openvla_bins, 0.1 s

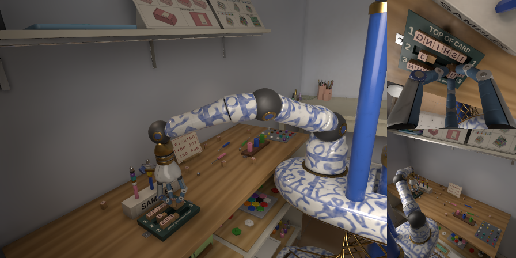R -73 243 818, 12 93 35, 67 -34 66, 19, tips 0 -15 145, 17 8 146, -16 8 146. Base. Camera 546, -9 -94 -32

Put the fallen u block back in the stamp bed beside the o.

137 116 142 128 130 129 47 128 128 128 128 128 128 127 128 128 128 128 128
